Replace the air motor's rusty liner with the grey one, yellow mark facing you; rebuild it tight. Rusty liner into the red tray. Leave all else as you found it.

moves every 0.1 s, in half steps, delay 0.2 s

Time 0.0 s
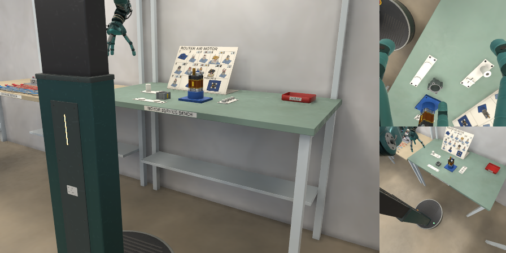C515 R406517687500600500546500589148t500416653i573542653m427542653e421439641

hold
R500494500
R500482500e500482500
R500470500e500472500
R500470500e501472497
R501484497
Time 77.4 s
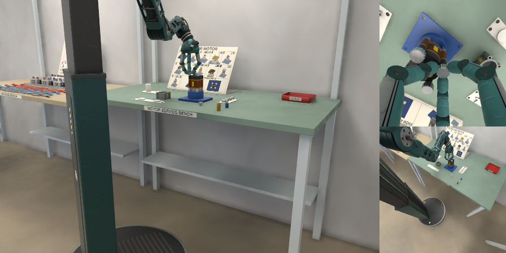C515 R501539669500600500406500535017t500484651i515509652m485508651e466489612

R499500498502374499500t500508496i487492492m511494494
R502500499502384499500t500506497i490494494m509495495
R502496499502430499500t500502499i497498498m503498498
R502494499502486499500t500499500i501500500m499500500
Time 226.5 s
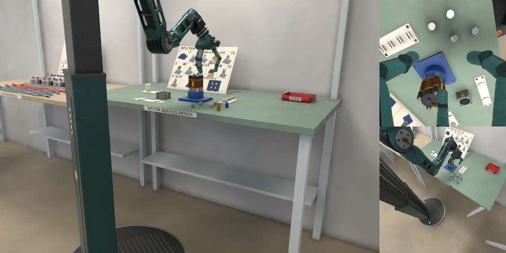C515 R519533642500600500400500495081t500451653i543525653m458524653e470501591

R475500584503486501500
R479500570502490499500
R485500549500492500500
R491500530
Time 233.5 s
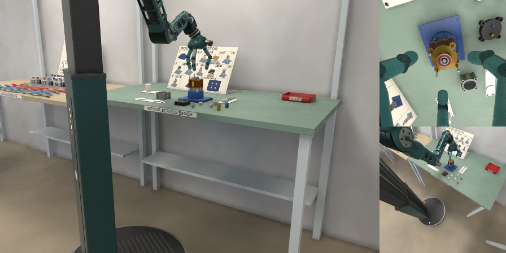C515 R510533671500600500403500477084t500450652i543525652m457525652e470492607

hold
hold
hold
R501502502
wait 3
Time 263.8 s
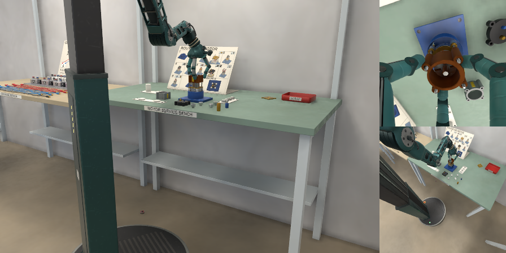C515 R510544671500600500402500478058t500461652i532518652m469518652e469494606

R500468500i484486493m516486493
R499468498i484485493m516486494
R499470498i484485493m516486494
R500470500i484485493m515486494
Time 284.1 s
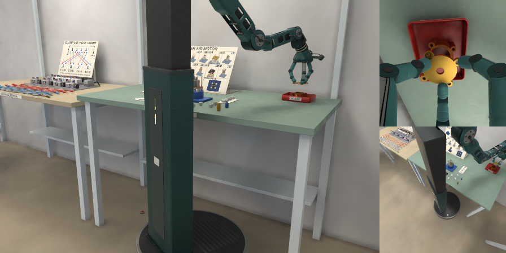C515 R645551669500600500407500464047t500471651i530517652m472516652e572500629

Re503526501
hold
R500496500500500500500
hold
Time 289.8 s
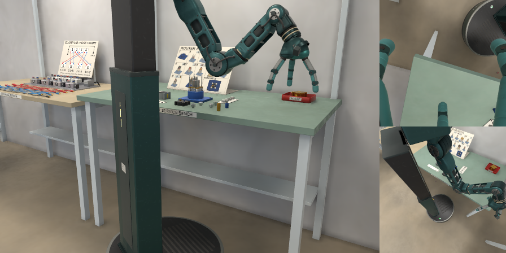C515 R583537526500600500428500569148t500416653i573542653m427542652e527521562

B437500495
B443500495
B452500496
B462500497
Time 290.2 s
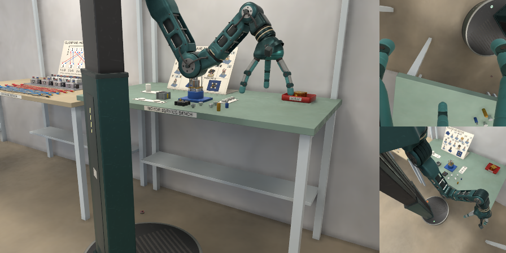C515 R558536511500600500428500570148t500416653i573542653m427542652e503521548

B473500498
B485500499
hold
hold
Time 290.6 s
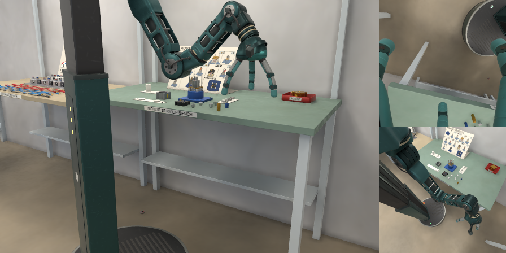C515 R545536503500600500429500570148t500416653i573542653m427542652e489521539

hold
hold
hold
hold
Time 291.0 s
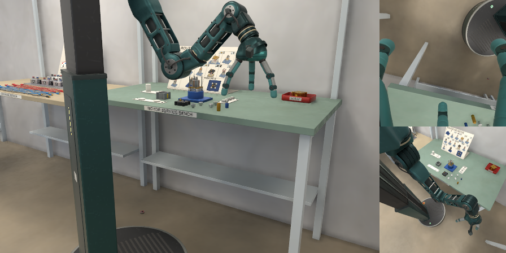C515 R546537503500600500429500571148t500416653i573542653m427542652e487521539

R500496500
R503486501e500484500
R503468501e500466500
R500452500e500454500
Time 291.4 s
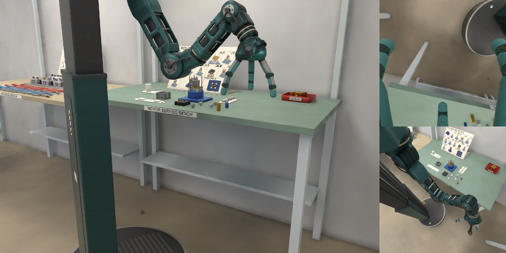C515 R545536503500600500429500570148t500416653i573542653m427542652e488521539

R497444499e504452499
R497446499e504452499
R499450498e501454497
R500456500e500456500
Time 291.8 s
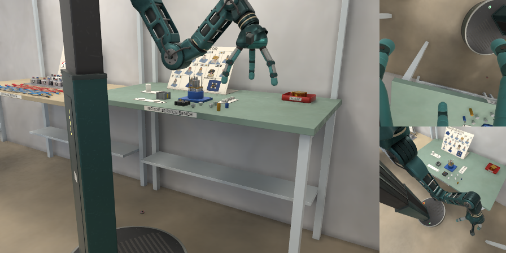C515 R545526503500600500429500570148t500416653i573542653m427542652e488513538

R500458500e500456500
R500462500e498458501
R500470500e493462504
hold
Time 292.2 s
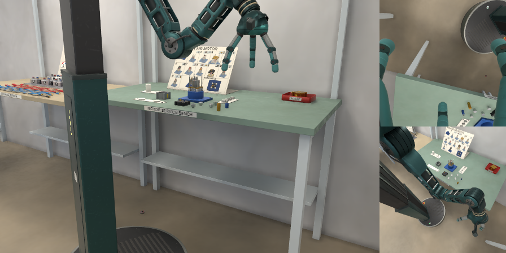C515 R545517503500600500429500570148t500416653i573542653m427542652e488503538

hold
hold
hold
hold
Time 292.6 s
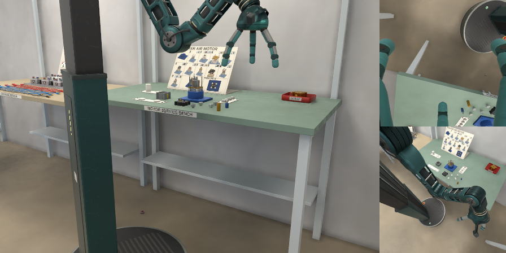C515 R545515503500600500429500570148t500416653i573542653m427542652e487499539

R494500515500496500500t500504500i497498500m504498500
R488502534500492500500t500509500i492495500m509495500
R475506563500484500500t500512500i490494500m511494500
R462506587500476500500t500510500i491495500m510494500
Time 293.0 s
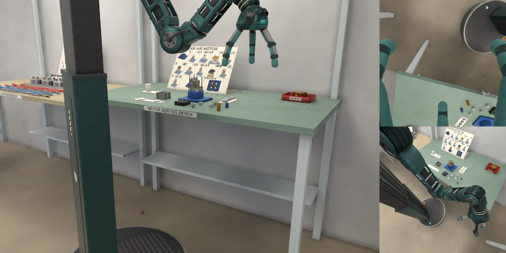C515 R545515505500600500428500569146t500418653i571541653m430541652e487499539

R450510609501472502500t500507500i491495500m510494500
R445512620501472502500t500505500i491495500m511494500
R444512624501470502500t500505500i491495500m511494500
R443512625502466499500t500506500i491495500m511494500
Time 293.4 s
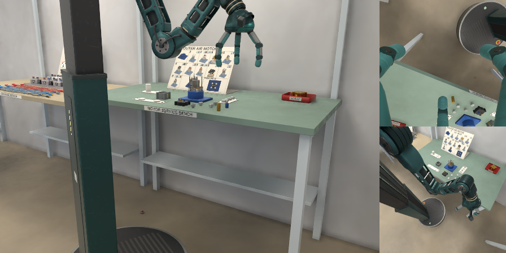C515 R537516523500600499418500557118t500431653i558534653m443533652e479504547

R443512625503460501500t500508500i490494500m504497500
R443512625503460501500t500508500i496498500m504497500
R445512626503478501500t500509500i496498500
R445512626503500501500t500509500i497498500
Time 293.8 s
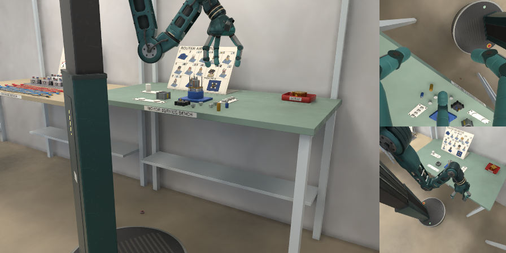C515 R526518545500600499407501538097t500438653i548528653m454527652e464508556

R443512627503498501500t500499500i495497500m504497500
R443512627503480501500t500498500i499499500m501500500
R445514626503446501500t500500499
R445514626503420501500t500506499i496498499m504498499
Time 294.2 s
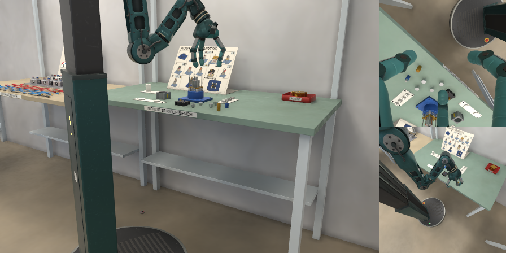C515 R513521574500600499404501527086t500446653i543525653m457525652e454509559

R443512627503426501500t500501500i500500499m499500500
R443512627503446501500t500502500i501501500
R444512628503460501500
R444512628503464501500
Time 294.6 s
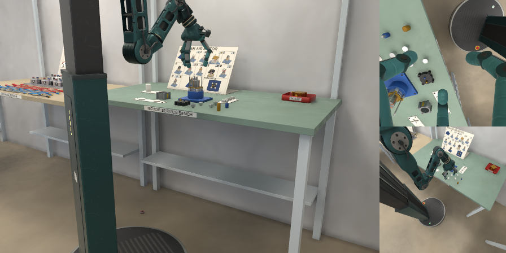C515 R503523596500600499401500485081t500449652i541524652m459524652e451509559

R444512628503464501500
R444512628503464501500
R442512629503462501500
R442512629503462501500
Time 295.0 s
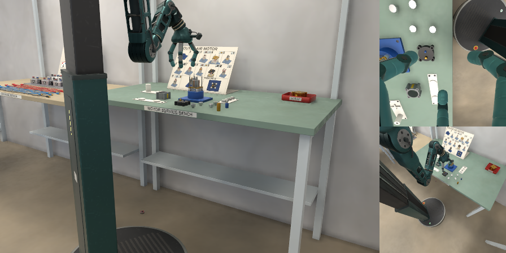C515 R490526624501600499410500456084t500449652i544525653m457525652e454509567

R444512628503464501500
R444512628503464501500
R444514628503462501500
R445522626503460501500
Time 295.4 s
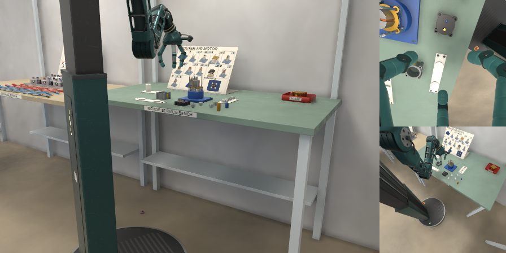C515 R480528646501600499422500437084t500449652i544525653m457525652e455506581

R450548614503458501500
R456574597503456501500
R470594567503460501500
R484598539503466501500
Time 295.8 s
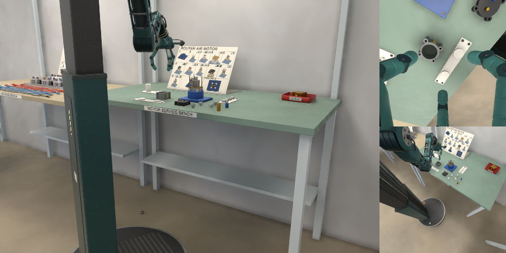C515 R468536673500600499446499416084t500449652i544525653m457525652e453500596

R495578516503476501500
R499550504503486501500
R500524500
R502510499
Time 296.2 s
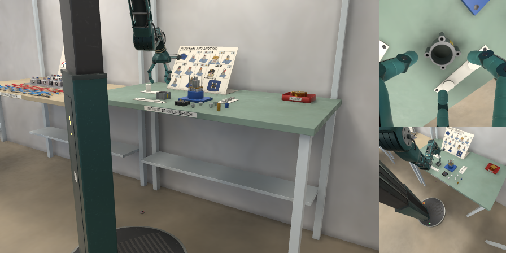C515 R464553681500600499465499406084t500449652i544525653m457525652e453499599

hold
hold
hold
hold
R500512500502498499500
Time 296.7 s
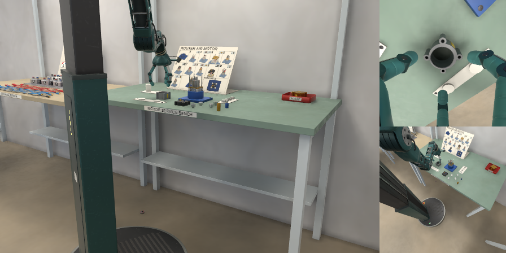C515 R464555681500600499466499406084t500449652i544525653m457525652e453499599

R499526498
R499546498
R499556498
R500550500
R500532500500498500500t500503500i498499500m502499500
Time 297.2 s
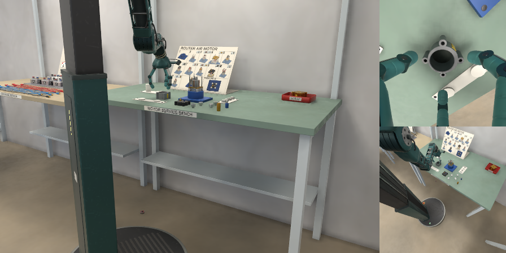C515 R464560681500600500467500406084t500449652i544525653m457525652e453499598

R500516500t500508500i493496500m507496500
R500508500t500512500i490494500m510494500
Rt500512500i490494500m510494500
R500500500t500512500i489494500m510494500
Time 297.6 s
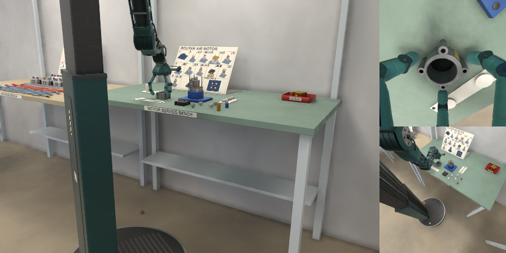C515 R464568681500600500468500405078t500453652i541524653m459524652e453499599

Rt500500499i498499499m503498499
Rt500505498i492495497m511494497
Rt500511496i484491494m519489493
Rt500514496i481489493m522487492
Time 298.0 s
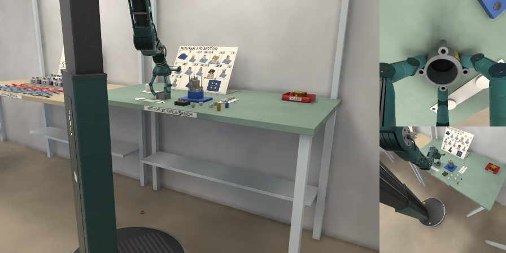C515 R464568681500600500468500405060t500463653i533519653m465520653e453499599

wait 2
R500486500
R500470500500502500500i482490493
R501440502500506500500
R502412499500516500500
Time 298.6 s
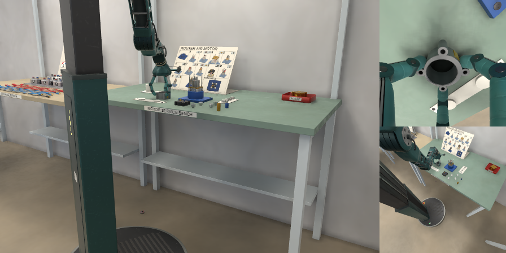C515 R464568680500600500468500405058t500464652i532518652m466520652e453499599

R508388499500542500500
R518378496500568500500
R538380494500586500500
R559396489500594500500i482491494
